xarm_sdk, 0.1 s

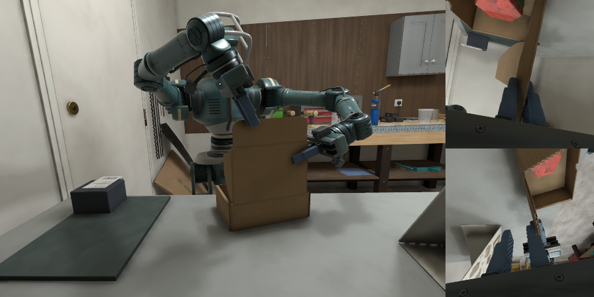R 600 -64 291, -2 47 -88, -100 1 2, 20. L 566 67 181, 0 -94 -34, 100 0 1, 9. Base. Camera 1080 -237 331, -96 20 -20, 22 98 -4
right.set_servo_cartesian([599.5, -63.9, 290.8, 178.4, 27.8, -91.3])
right.set_gripper_position(158)
left.set_servo_cartesian([565.6, 67.1, 180.8, 178.9, 69.8, 89.1])
left.set_gripper_position(69)
base.move(0.0, 0.0, 0.0)

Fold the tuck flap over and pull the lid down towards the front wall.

right.set_servo_cartesian([591.6, -45.7, 286.9, 178.6, 25.9, -91.3])
right.set_gripper_position(220)
left.set_servo_cartesian([565.5, 67.2, 181.3, 179.0, 69.9, 89.1])
left.set_gripper_position(0)
base.move(0.0, 0.1, 0.0)
